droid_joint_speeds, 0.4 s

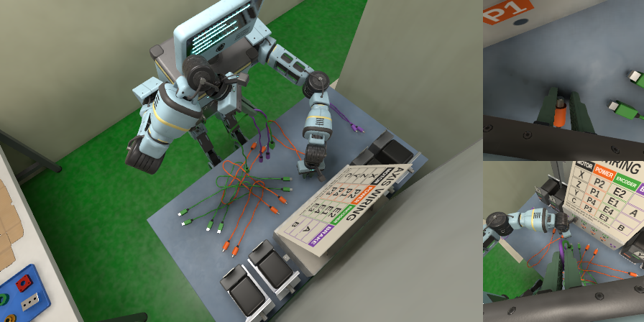R joints 139 31 -57 97 105 -96 27, 434 -80 546, 40 47 -79, 77 -64 0, 5. L joints 99 19 -90 70 78 -78 20, 590 109 17, 5 -3 -100, -53 -85 0, 20. Torso joints 440. Base. Camera 807 -381 1198, -37 23 -90, 64 76 -7

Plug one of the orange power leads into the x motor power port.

[0.00, 0.00, 0.00, 0.00, 0.00, 0.00, 0.00, 1.00, 0.03, 0.17, 0.04, 0.29, -0.06, 0.05, 0.12, 0.71, 0.000, 0.000, 0.000, 0.000]
